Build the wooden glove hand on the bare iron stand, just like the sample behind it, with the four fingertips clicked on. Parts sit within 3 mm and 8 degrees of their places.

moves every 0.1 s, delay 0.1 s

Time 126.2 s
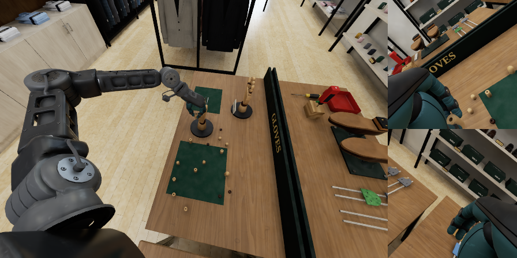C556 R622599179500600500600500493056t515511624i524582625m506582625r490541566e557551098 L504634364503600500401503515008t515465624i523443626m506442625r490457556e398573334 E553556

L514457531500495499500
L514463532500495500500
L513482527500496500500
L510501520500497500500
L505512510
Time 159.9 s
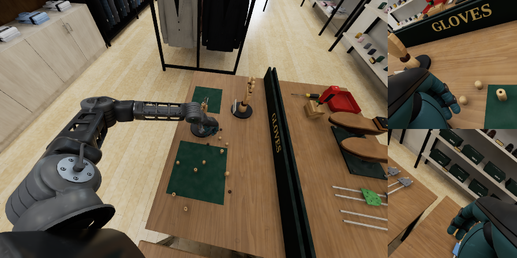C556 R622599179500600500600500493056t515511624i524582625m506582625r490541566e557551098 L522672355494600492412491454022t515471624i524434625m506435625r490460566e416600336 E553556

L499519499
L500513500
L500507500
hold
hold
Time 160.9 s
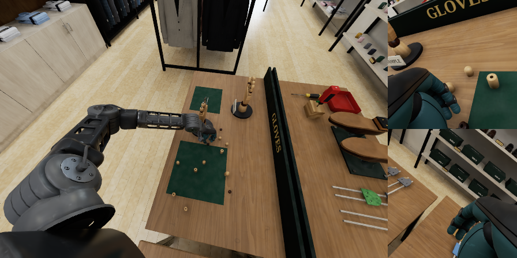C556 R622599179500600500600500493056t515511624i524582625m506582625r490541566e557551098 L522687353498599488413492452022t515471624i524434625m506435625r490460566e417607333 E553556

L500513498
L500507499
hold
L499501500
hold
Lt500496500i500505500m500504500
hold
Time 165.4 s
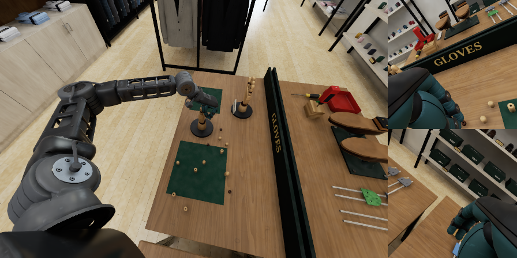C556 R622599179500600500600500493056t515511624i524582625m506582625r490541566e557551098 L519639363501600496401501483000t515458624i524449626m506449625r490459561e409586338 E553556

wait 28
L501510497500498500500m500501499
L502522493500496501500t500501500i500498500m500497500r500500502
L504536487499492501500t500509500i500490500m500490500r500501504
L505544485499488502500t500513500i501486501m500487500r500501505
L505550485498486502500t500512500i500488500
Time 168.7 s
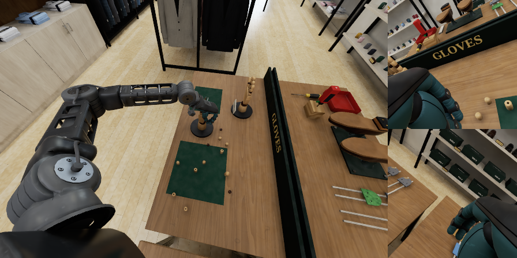C556 R622599179500600500600500493056t515511624i524582625m506582625r490541566e557551098 L520650359501600496403500475004t515462624i524444626m506443625r490460564e409589337 E553556

L504552486498485502500
L503550489499486502500
L502544492500489502500
L501533496500493501500
L500523498500496501500
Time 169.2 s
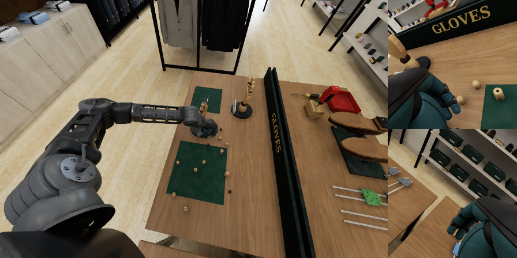C556 R622599179500600500600500493056t515511624i524582625m506582625r490541566e557551098 L522674354498600494411495454022t515471624i524435626m506435625r490460566e414601335 E553556

L499515500500498500500
L500510500
L500505500
hold
hold
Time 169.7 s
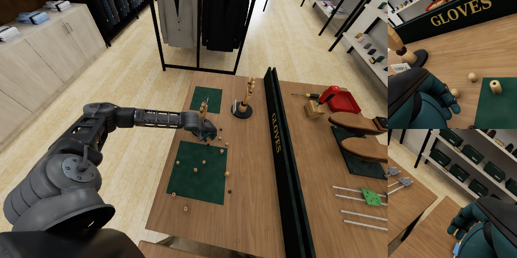C556 R622599179500600500600500493056t515511624i524582625m506582625r490541566e557551098 L522680353498600493412495452022t515471624i524435626m506435625r490460566e415605333 E553556

hold
L500510498499500499500
L500520496498499498500
L499526495498499498500
L500524495498500498500
L500519497
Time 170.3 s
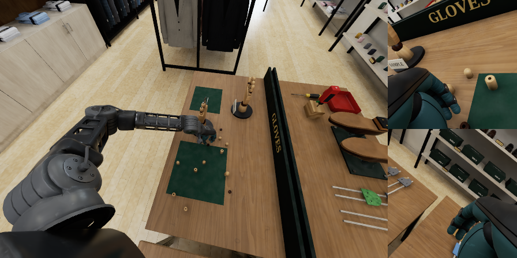C556 R622599179500600500600500493056t515511624i524582625m506582625r490541566e557551098 L522686352500600491413496451022t515471624i524435626m506435625r490460566e416608332 E553556

L501513498
L500507500
L500503500
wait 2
L499501500500500500500t500494500i500505500m500504500
L498501500
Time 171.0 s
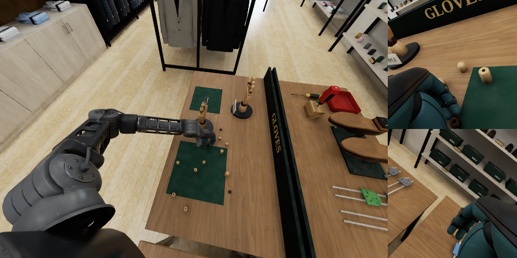C556 R622599179500600500600500493056t515511624i524582625m506582625r490541566e557551098 L522692351502600490413497452021t515472624i523436625m506435625r490460566e417611331 E553556

Li500506500m500505500
Lt500495500i500506500m500505500
Lt500495500i500506500m500505500
Lt500500499i500507499m500505500
Lt500495498i499503498m500501499
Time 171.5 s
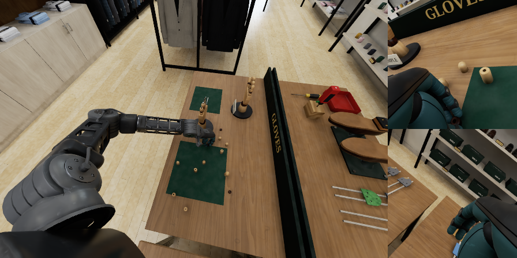C556 R622599179500600501600500493056t515511624i524582625m506582625r490541566e557551098 L522692351502600490413497452009t515466625i524442626m506442625r490460566e416610331 E553556

Lt501489496i499505498m500502498r500500498
Lt502483494i498506497m500504497r500500497
Lt502485495
Li498507497m499506497r500500497
Lt502487496i498508497r500500497
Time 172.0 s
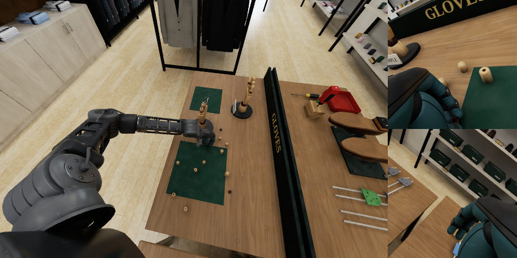C556 R622599179500600500600500493056t515511624i524582625m506582625r490541566e557551098 L522692351502600490413497452006t515464623i524443626m507442625r490460563e416610331 E553556

L499499499
L499491500r500500497
L499479501500501500500
L500463505501504499500r500499497
L499453509502507499500
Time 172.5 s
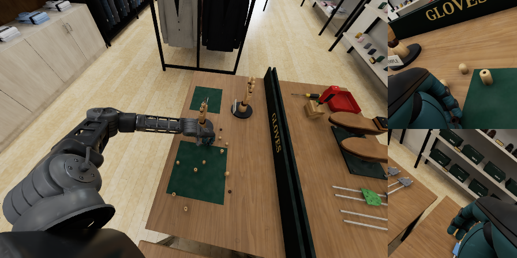C556 R622599179500600500600500493056t515511624i524582625m506582625r490541566e557551098 L522688351502600490412497452006t515464624i524443625m505443624r490460559e415608332 E553556

L497446513502510499500
L496444515502511499500r500499499
L496443517502512499500
L496444519503513499500
L495445522503513499500r500499499
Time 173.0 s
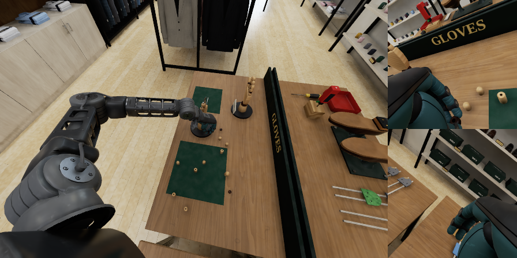C556 R622599179500600501600500493056t515511624i524582625m506582625r490541566e557551098 L520662357502600494406500467006t515464624i524443625m505443624r490458557e410594336 E553556

L494446524503513499500
L493447526502513499500
L494448527502513499500
L493450530502512499500
L493455533503511499500e510495505
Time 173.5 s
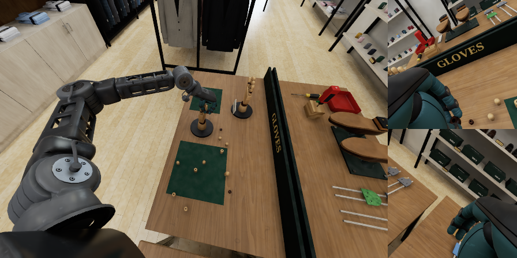C556 R622599179500600500600500493056t515511624i524582625m506582625r490541566e557551098 L517634370503600498401503489006t515464624i524443625m505443624r490457556e409585338 E553556

L493467533502509499500
L493480529501506500500
L496496518501503500500
L498506508501501500500
L499512502
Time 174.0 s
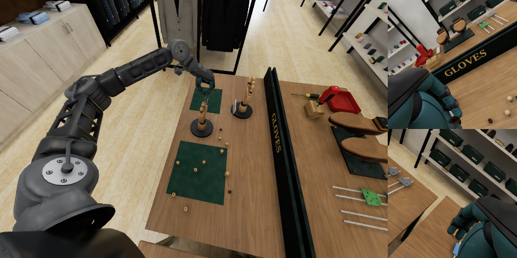C556 R622599179500600500600500493056t515511624i524582625m506582625r490541566e557551098 L514620385504600501400504503006t515464624i524443625m505443624r490457556e414585340 E553556

L500511501
hold
L500502500
hold
hold
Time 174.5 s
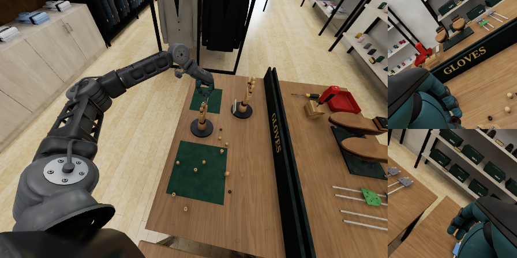C556 R622599179500600500600500493056t515511624i524582625m506582625r490541566e557551098 L514623386504600501400504503006t515464624i524443625m505443624r490457556e414586340 E553556

L501507501499501500500
L501513501499502500500
L501516500
L500513500
L500508500
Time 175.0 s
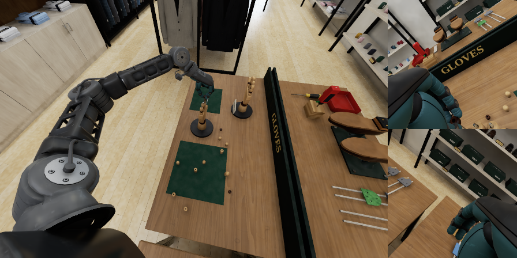C556 R622599179500600500600500493056t515511624i524582625m506582625r490541566e557551098 L514627386504600500400504505006t515464624i524443625m505443624r490457556e415588340 E553556

hold
L500500500
hold
L500502500
L500510500
L500519500t501491497i499507498m500504498
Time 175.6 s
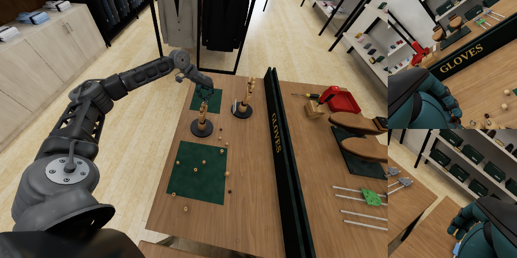C556 R622599179500600500600500493056t515511624i524582625m506582625r490541566e557551098 L514630386504600500400504505006t515464624i524443625m505443624r490457556e415588340 E553556

L500521500499500500500t500497499i500502499m500501499
L500516500t500501500i500499500m500499500
L500509500t500503500i499496500m500497500
Lt500505500i500495500m500495500
Lt501509500i500490499m500490500r500502504
